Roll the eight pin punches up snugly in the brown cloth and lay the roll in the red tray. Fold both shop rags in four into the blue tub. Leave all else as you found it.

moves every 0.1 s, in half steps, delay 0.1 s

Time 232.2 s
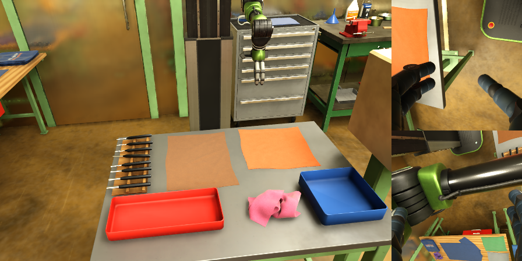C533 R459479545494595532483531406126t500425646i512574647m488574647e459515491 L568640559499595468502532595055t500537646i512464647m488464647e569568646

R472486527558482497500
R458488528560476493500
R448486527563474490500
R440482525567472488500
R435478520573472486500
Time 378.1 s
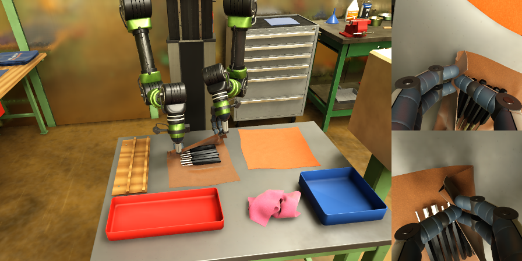C533 R479669471498595531491469595000t500498641i512506645m488506645e449644545 L520665489496599509538510408000t500505642i512494644m488494644e544650569

R494500497496506500500 L512506471506510501500
R492498497496506502500m500484492 L512510471506510501500
R494498495496506500500 L511512469506510501500
R494498495496506500500 L512512471508510501500
R493500493496506500500 L510512471508510501500
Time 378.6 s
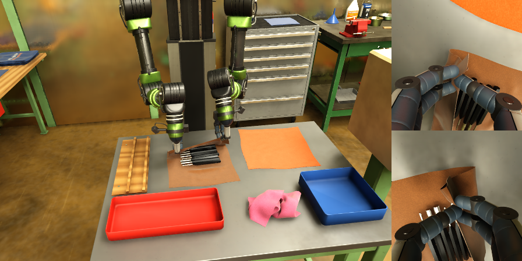C533 R478669471498596528494472596000t500498641i512506645m488507645e448644546 L522666483495599514530515406000t500505642i512494644m488494644e543650564

R493500493i500484492 L510510471508510501500
R493500493496504500500 L510510473506508501500
R497500490 L510508473504506502500
R497500486 L508508473
R496500482 L508506471502500500500
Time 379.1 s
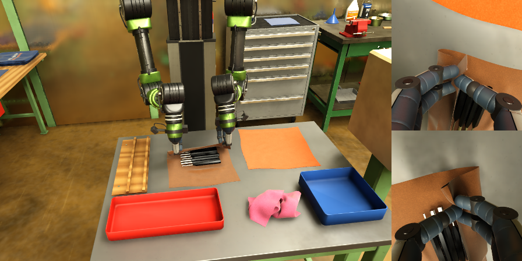C533 R478669469500596526497474596000t500498641i512506645m488506645e448644545 L523668477495598520523520405000t500505642i512494644m488494645e542649557

R498500480 L509504469
R498502476 L509504469502498500500
R498502474 L509504467502500500500
R500502472 L507506469
R499502470 L507504469502498500500
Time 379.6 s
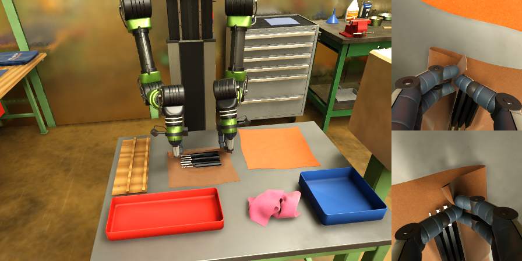C533 R479670465500597526497474596000t500498641i512506645m488506645e449643542 L524669470494598521522522405000t500505642i512494644m488494645e541647552

R499502470 L508504471502498500500
R499502470 L508504471502498500500
R499502470 L508502473502500500500
R500502472 L506504477
R500502476 L506502479502500500500
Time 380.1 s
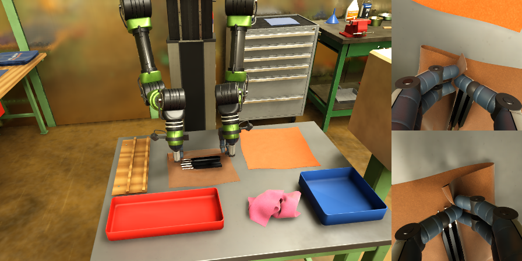C533 R479670459500597526497474596000t500498641i512506645m488506645e450640538 L525670464494597523522524405000t500505642i512494644m488494645e540646546

R498502480 L505502484502498500500
R499502486 L505500490502498500500
R497500490 L503500494502498500500
hold
L504500500
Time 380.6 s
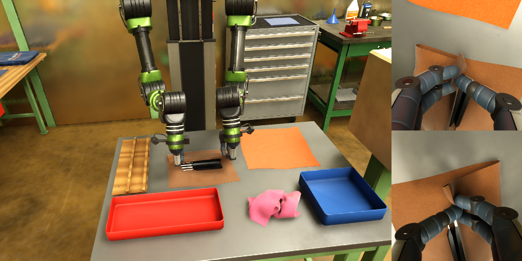C533 R480671455500597526497474596000t500498641i512506645m488506645e451639534 L526671461494597524522525406000t500505642i512494644m488494645e540645543

hold
hold
R498500498502502502500 L504500500504498500500
R498500496506502501500 L504500498506498499500
R497500492508500501500 L503502494508498501500
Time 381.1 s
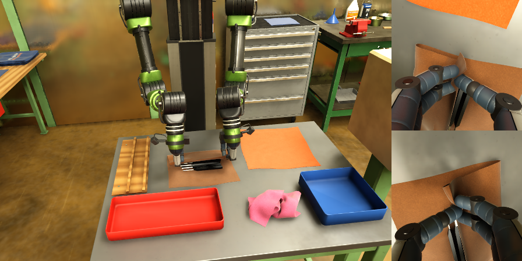C533 R480671454500597526497474597000t500498641i512506645m488506645e451639534 L526671460493597525522526406000t500505642i512494644m488494645e540644542

R497502488508500501500 L503502490508500501500
R499502484508500501500 L505502486510500501500
R498502482510500501500 L505502484510500501500
R498504480510500501500 L504504482510498501500
R498502478510500501500 L504504480508498501500
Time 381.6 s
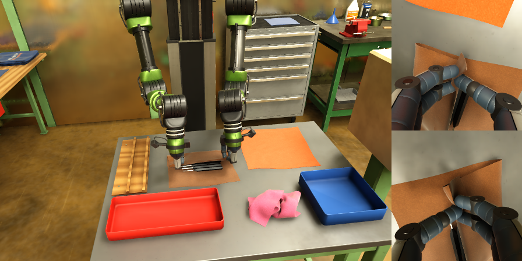C533 R480672452499595532498468595000t500498641i512506645m488506645e452636529 L526671458492595531522532408000t500505642i512494644m488494645e540642537

R498504478508500501500 L504506480508498501500
R498504478508500501500 L504504480508500501500
R498504482508500501500 L504506482510500501500
R498504482510500499500 L505504484510500501500
R499506486510500499500 L505506486510498501500
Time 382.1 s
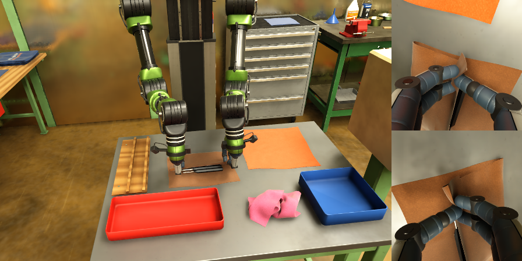C533 R481672447499593538498462593000t500498641i512506645m488506645e454631523 L526672453491593537521538410000t500505642i512494644m488494645e539639531

R499506486510500499500 L503508488508498501500
R499508488508500501500 L503510490508498501500
R499508488508500501500 L503510490508500501500
R497510490508500501500 L503510490508500503500
R497508490510500501500 L503510492510500503500
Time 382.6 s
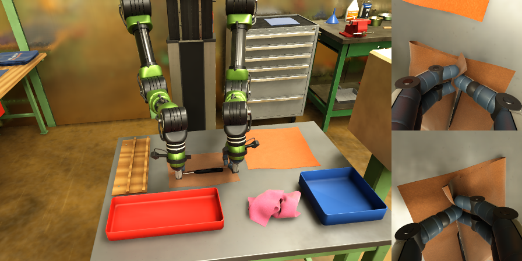C533 R481674445499590544498456590000t500498641i512506645m488506645e455627518 L527674451490590543521544413000t500505642i512494644m488494645e540637526

R497508492510500501500 L503510494510498501500
R497506494508500499500 L504506496508498501500
R498504498506500499500
hold
L502500502
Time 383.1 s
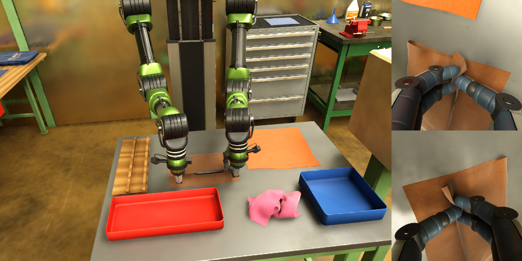C533 R481676443499587549497451587000t500498641i512506645m488506645e456623513 L527676449488587548520549415000t500505642i512494644m488494645e540634522

R496498502
hold
hold
hold
hold
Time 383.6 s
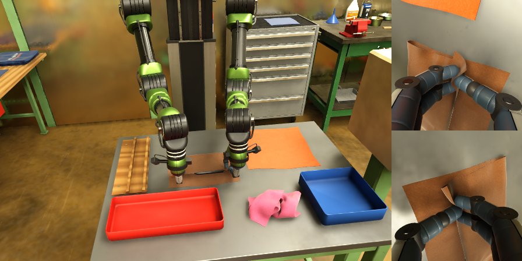C533 R481676443499587550497450587000t500498641i512506645m488506645e456623513 L527676449488587548520550415000t500505642i512494644m488494645e540634522

hold
hold
hold
hold
hold
hold
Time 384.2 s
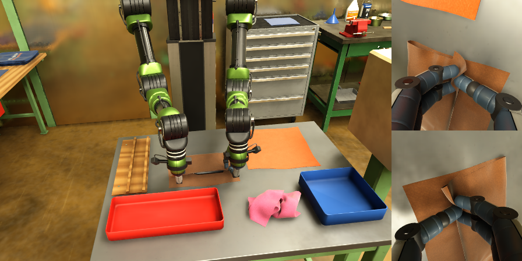C533 R481676443499587550497450587000t500498641i512506645m488506645e456623513 L527676449488587548520549415000t500505642i512494644m488494645e540634522

hold
hold
hold
hold
hold
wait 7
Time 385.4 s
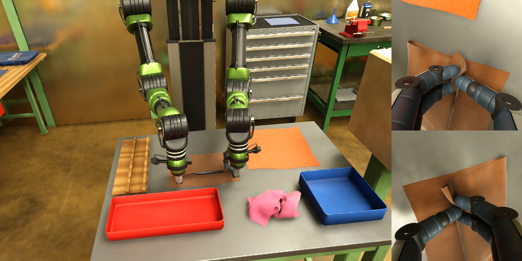C533 R481676443499587550497450587000t500498641i512506645m488506645e456623513 L527676449488587548520549415000t500505642i512494644m488494645e540634522

hold
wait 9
R496498500496500500500 L500500502498500498500
R496498498492500501500 L502500500494500497500
R498500496488500501500 L502500498490500497500
R497500494488502501500 L501500494488498497500
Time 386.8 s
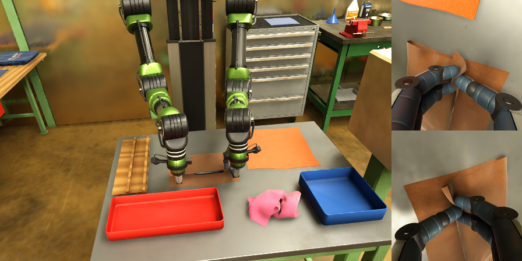C533 R481676442499587549497451587000t500498641i512506645m488506645e456623514 L527676449488587547520549415000t500505642i512494644m488494645e540634522

R499502490488502501500 L501500492488498497500
R499502488488500499500 L503502490488498495500
R499504488486500499500 L503504488488500495500
R499504488486500499500 L503504488488500495500
R499502488486500501500 L503502488488500497500
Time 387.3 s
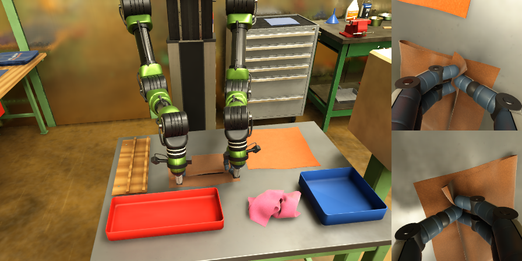C533 R482676440499591541498459591000t500498641i512506645m488506645e455625516 L527676446490591540521541411000t500505642i512494644m488494645e540636524

R499502488488500501500 L503502490488498497500
R499500492488500501500 L501502492488498497500
R500502496488500501500 L502502496488498495500
hold
R498500500494500501500
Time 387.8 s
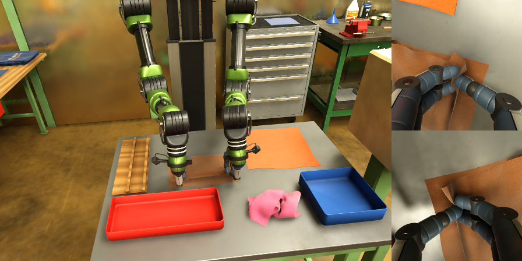C533 R482677438499594533498467594000t500498641i512506645m488506645e455627518 L527677444492594532522533408000t500505642i512494644m488494645e539637526

hold
hold
L500500502500500500500
hold
hold
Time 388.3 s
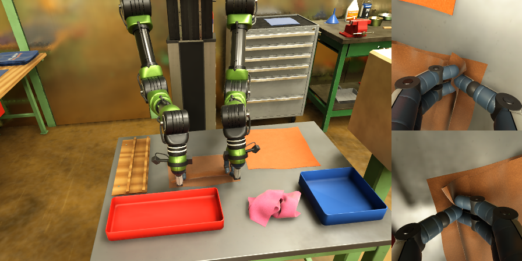C533 R482677437499595531498469595000t500498641i512506645m488506645e455628519 L527677443492595530522531408000t500505642i512494644m488494645e539637527

hold
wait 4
Rt500512493i500487494m500487494 Lt500486493i500512495m500513494
Rt500501499i500497498m500497498 Lt500497498i500503498m500503498
Rt500489503i500507501m500507501 Lt500508503i500493501m500493501
Rt500485505i500510502m500510502 Lt500511504i500490502m500491502
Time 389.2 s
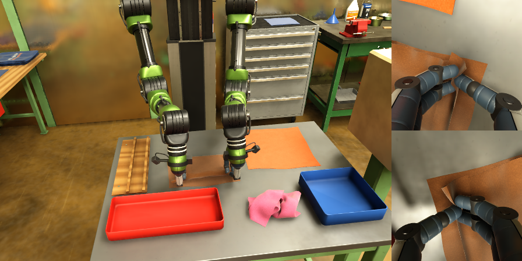C533 R482677437499595531498469595000t500497641i512507645m488507645e455628519 L527677443492595530522531407000t500506642i512493645m488493645e539637527

Rt500485505i500510502m500510502 Lt500513504i500490502m500490502
Rt500493502i500505501m500505501 Lt500506501i500495501m500495501
Rt500494501 Lt500505501
Rt500495501 Lt500504501
Rt500494502 Lt500505502
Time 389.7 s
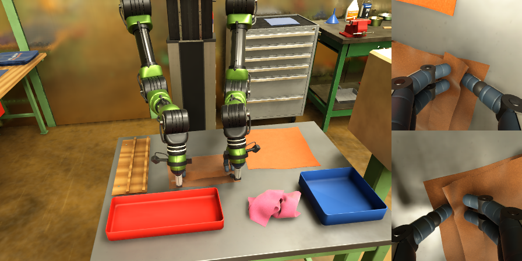C533 R482677437499595531498469595014t500485645i512516647m488516647e455628519 L528677444492595530522531407014t500515644i512484646m488484647e539637527

hold
Rt500494502
Lt500505502
Rt500494502 L500502502t500506502
hold
R500502502t500494502
R500498502498498500500 L500498502498500498500
R500492504494498499500t500493502 L500492504496502498500t500506502
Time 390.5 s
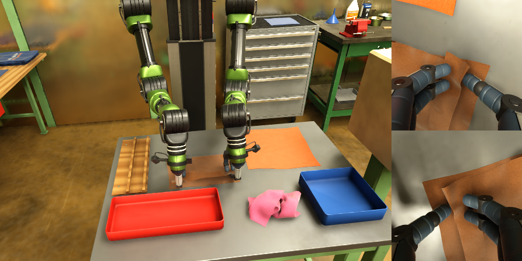C533 R482677437499595531498469595015t500484645i512516647m488516647e455628519 L528677443492595530522531407015t500516645i512484646m488484647e539637527

R500482504492498499500 L498482504494502499500
R498474504492498499500 L498474504492502499500
R500468504492498501500t500499500 L498468504492502497500t500499499
R501468506492498501500t500501499i500503500m500503500 L499468506492502497500t500499499i500497500m500497500
R503472510490498499500t500502499 L495472508490502499500t500499499
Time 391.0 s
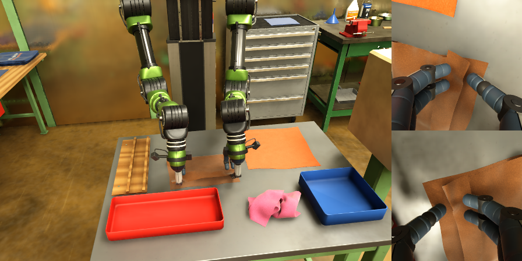C533 R482673437499596526497474596021t500478647i512516647m488516647e454630521 L528673443494596526521527406020t500521647i512484646m488484647e539638529

R505474516490496495500t500499499i500505500m500505500 L493476515488504503500t500503499i500495500m500495500
R508476525489496493500i500504500 L488476521486504503500i500496500m500496500
R513478533489496493500t500497500i500504500m500504500 L485476529486504503500t500504500i500495500m500496500
R515480539487496493500t500496500i500504500m500504500 L481480534486504503500t500504500i500495500m500495500
R515482539487496493500t500496500i500504500m500504500 L479482534486504505500t500505500i500495500m500495500
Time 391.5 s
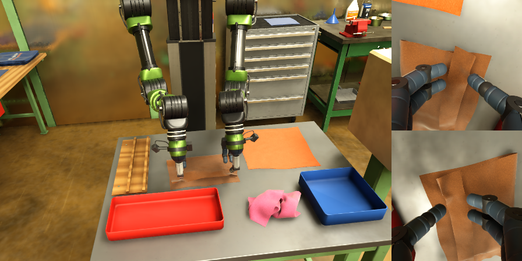C533 R483669440501598519494481598027t500477646i512522647m488522647e454633526 L526668446494598518519519404028t500523645i512478646m488479647e539641533

R513486533487496493500t500495500i500505500m500505500 L483486530486504505500t500505500i500495500m500495500
R510490525489496493500 L486490523488504505500
R505494516
L497496508496502500500
hold
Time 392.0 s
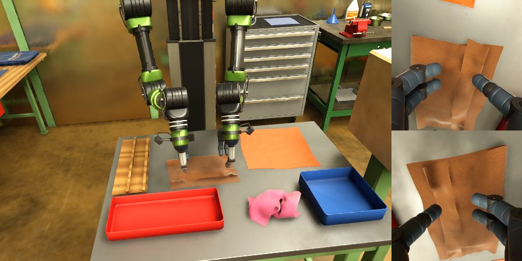C533 R486666446505599511491489599039t500471646i512527647m488527647e452638533 L523666451491599510516511402040t500529645i512472646m488473647e540644541

L500498502
hold
Lt500501500i500499500m500499500
R500498504498500498500t500491500i500509500m500509500 L498500502t500509500i500491500m500490500
R503498506498498496500t500483500i500517500m500517500 L496500504496500502500t500517500i500483500m500482500
R507500507496498496500t500477500i500524500m500524500 L495500506t500524500i500476500m500476500
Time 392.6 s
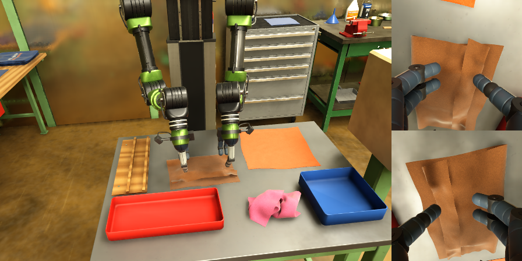C533 R486666446506599511490490599043t500469646i512529647m488529647e452638534 L523666451492599509516510402045t500532646i512470646m488470647e540644541

R509500511496498496500t500474500i500526500m500526500 L493498511494502505500t500526500i500473500m500474500
R513500515495498494500t500477499i500523499m500523499 L491498513494502505500t500522500i500478500m500478500
R516500519495500494500t500486499 L487500515492502505500
R518500521495500494500 L485500517m500494499
R520500524494500495500 L484500519494500503500
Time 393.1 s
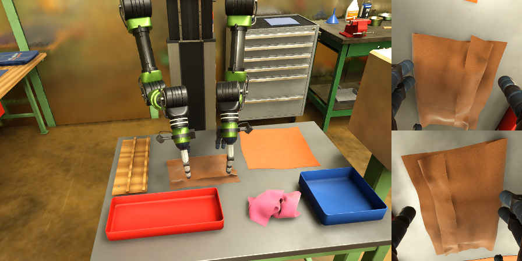C533 R488666448509599508489493599112t500435646i512564647m488564647e452640536 L521666453489599506515507401113t500566646i512436647m488436647e540645544

R522500524494498495500m500501500 L484500519494500503500
R524500524 L484502519494502505500
R522502524495498494500 L483502518492502505500
R522502522495498494500 L483502518494502505500
R520502520495498494500 L485502515494502505500
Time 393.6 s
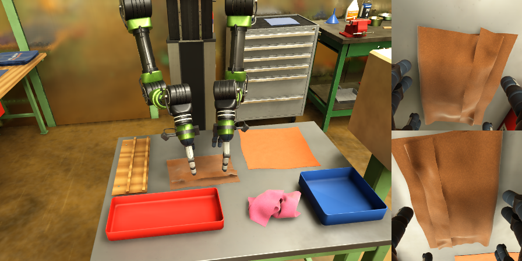C533 R493666452512599505488497599115t500433645i512566646m488566646e451642541 L518666456487599502514504401116t500567646i512435647m488434647e540647549

R518502517495500494500 L487500513494500505500
R513502513496500496500 L489502511494500503500
R513500511 L489502507
R511502509 L488502505
R511502509 L490502505498500500500
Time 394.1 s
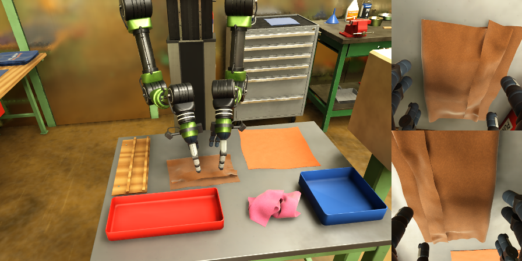C533 R496667455515599502487500599115t500433645i512566646m488566646e451643544 L516667458485599498513500401116t500567646i512435647m488434647e541648553

R511504507498500498500 L492504505498500500500
R511504507 L493504507
R509504507 L493504507498500500500
R509506507498500500500 L492504505
R507506507 L492506505498500500500
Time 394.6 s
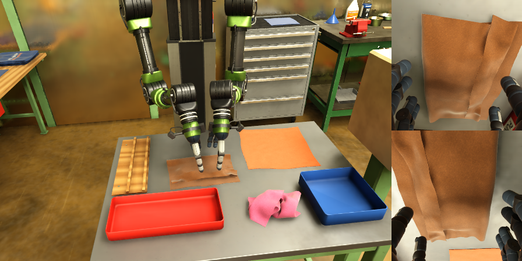C533 R498668456516599501487501599115t500433645i512566646m488566646e451644546 L514668459485599497513499401116t500567646i512435647m488434647e541648554

R506506505498500500500 L492506503
R504506504 L494506503498500500500
R504506504498500500500 L496506502
R502510504 L498508502
R500512504 L500512504
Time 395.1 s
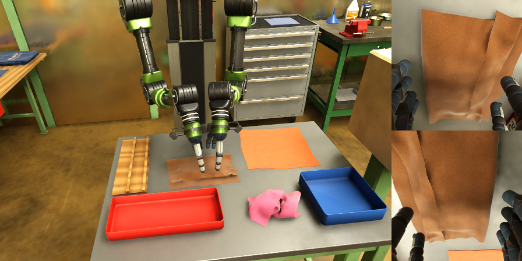C533 R500669457516599500487502599115t500433645i512566646m488566646e451644547 L513669459484599496513498401116t500567646i512435647m488434647e541648555

R500514502 L500516502
R500516502 L500518502
R500518502 L500518502
R498516502 L500516502
R498510502
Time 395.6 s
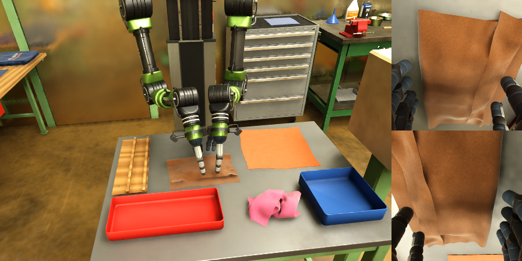C533 R500672457516599500487502599115t500433645i512566646m488566646e451644548 L513672459484599496513498401116t500567646i512435647m488434647e541648557

hold
L498500502
R500500502
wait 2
R500504504 L500504502
R498508504 L500508504
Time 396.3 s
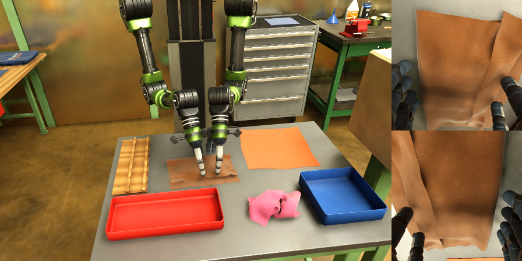C533 R500674457516599500487502599115t500433645i512566646m488566646e451645548 L513674459484599496513498401116t500567646i512435647m488434647e541649557

R498512504502500500500 L500514504
R498514502 L498514504502500500500
R500512502 L498512502
R500508502t500501500i500499500m500499500 L498508502t500498500i500501500m500502500
Rt500505501i500496501m500496501 Lt500494501i500504501m500505501
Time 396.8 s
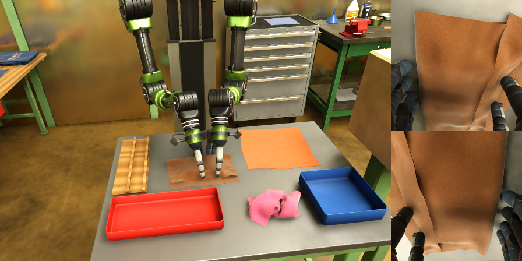C533 R500676457516599500487502599115t500433645i512566646m488566646e450645548 L513676459484599497513499401116t500568646i512435647m488434647e541649558

R498502504t500503500i500496500m500496500 L500502504t500498500i500502500m500503500
R499500506t500507501i500494501m500494501 L501500506t500496501i500502501m500503501
Rt500517502i500487502m500487502 L499500508t500488502i500508501m500509501
R499498506t500528501i500479502m500479502 Lt500496500i500503499m500502500
R499500508 L499500508t500502499m500502499
